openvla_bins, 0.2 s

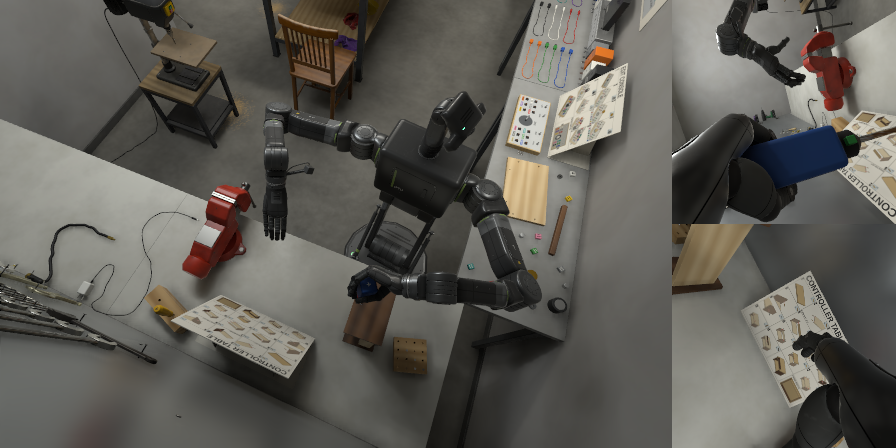R -188 -20 1158, -16 41 90, 8 91 -41, 96, tips 15 -31 112, 21 124 112, 4 124 114, -12 124 110, -29 120 89. L 55 187 899, -74 61 29, 51 79 -35, 5, tips 13 -34 123, 20 -62 124, 5 -46 122, -12 -54 121, -27 -54 109. Base. Camera 1380, -1 -41 -91

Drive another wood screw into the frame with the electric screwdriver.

128 128 128 128 128 128 255 128 128 128 128 128 128 128 128 128 128 128 128 128 128 128 128 128 128 128 128 128 0 128 128 128 128 128 128 128 128 128 128 128 128 128 128 128 128 128 128
